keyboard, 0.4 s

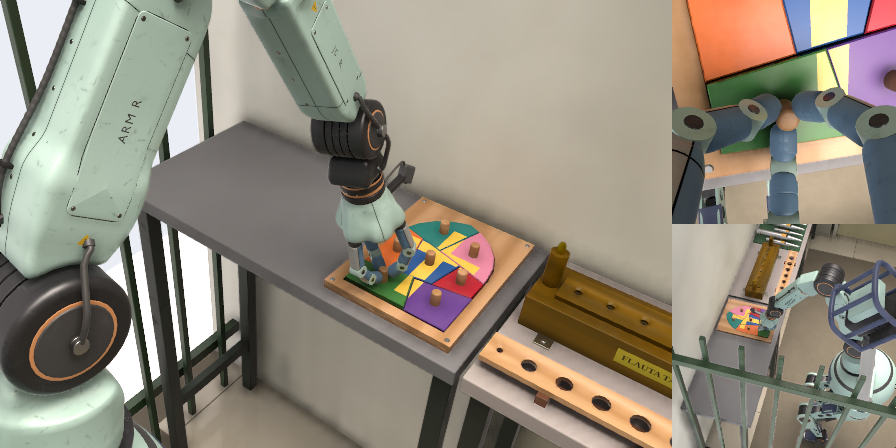R 105 638 755, 26 96 9, 34 -1 -94, 10, tips 0 -11 146, 13 7 146, -12 6 146. Base. Camera 678, 3 60 80, 100 -6 0

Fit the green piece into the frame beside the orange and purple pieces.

> d1 f3 i1 e2 j3 x10
